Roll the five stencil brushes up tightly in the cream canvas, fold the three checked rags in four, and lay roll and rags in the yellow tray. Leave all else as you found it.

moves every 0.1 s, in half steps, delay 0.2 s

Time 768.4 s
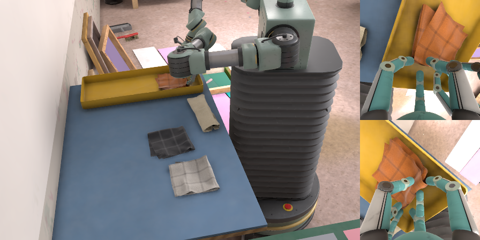C539 R490730638469595495591531527030t500477647i520512647m480511647e521639699 L496730616466592518415462536030t500523647i520488647m480488646e491667540

R512468500 L510468499
R508468498 L507468499
R505468498e509474500 L504468497
R500468500 L500470496
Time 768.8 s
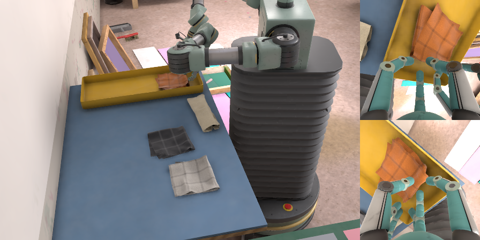C539 R492725638469595495591531527030t500477647i520512647m480511647e524635700 L498725616466592518415462536030t500523647i520488647m480488646e491663541

R498468499 L497470494
R496470498 L497472494
R496474498 L497476494
R496480498 L498482495
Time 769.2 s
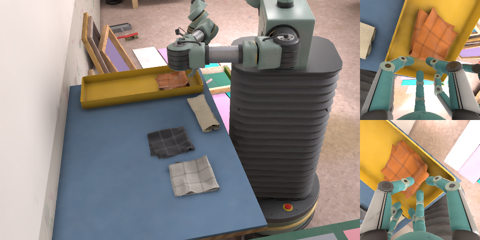C539 R492720638469595495591531527030t500477647i520512647m480511647e526631701 L498719616466592518415462536030t500523647i520488647m480488646e491659541

R496486498 L498486495
hold
R501494498
hold
